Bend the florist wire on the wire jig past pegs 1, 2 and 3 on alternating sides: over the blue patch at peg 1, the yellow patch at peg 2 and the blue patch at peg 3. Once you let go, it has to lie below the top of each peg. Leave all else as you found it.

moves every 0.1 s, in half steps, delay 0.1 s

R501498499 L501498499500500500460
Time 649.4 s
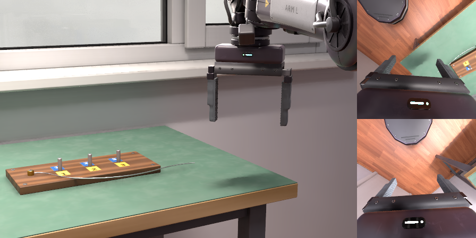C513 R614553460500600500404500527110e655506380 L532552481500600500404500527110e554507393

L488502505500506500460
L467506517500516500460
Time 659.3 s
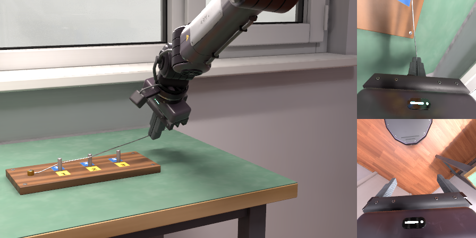C513 R613552460500600500404500527110e655506380 L488576545474580553442443558000e532492439

L559528467482520498500
L562516456477522496500
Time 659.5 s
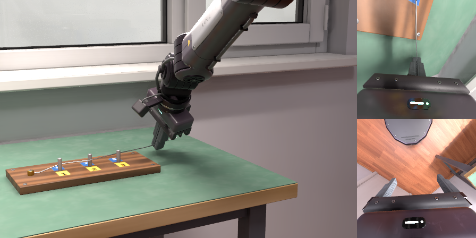C513 R613553460500600500404500527110e655506380 L491581543476583550445446564000e532490441

L555502457477522496500
L541496462480520499500
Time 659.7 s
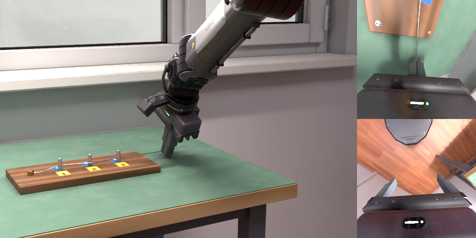C513 R613553460500600500404500527110e655506380 L496582537480588544449453572000e532494436

L528494468486518499500
L519494482493512498500
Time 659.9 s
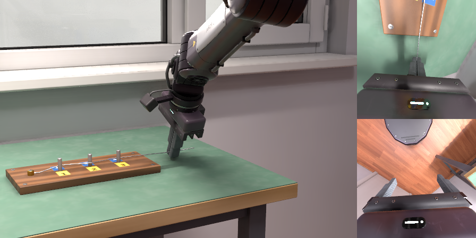C513 R613553460500600500404500527110e655506380 L499581533482591538455458579000e532496432

L514496492
hold
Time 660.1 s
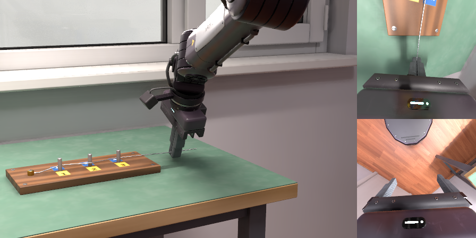C513 R614553460500600500404500527110e655506380 L499581532484591537457460581000e532497430

hold
L503496497500500500500
hold
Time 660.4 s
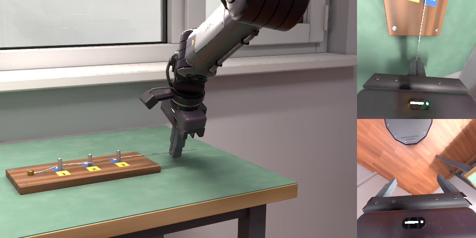C513 R613553460500600500404500527110e655506380 L500581532484591537457460581000e532497430

L503498497
hold
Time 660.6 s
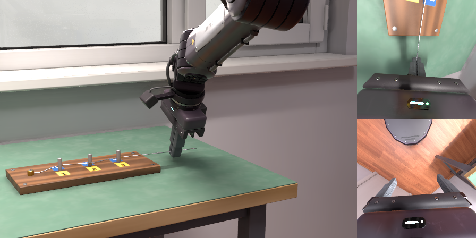C513 R614553460500600500404500527110e655506380 L499581532484591537457459581000e532497430

L502496496
hold
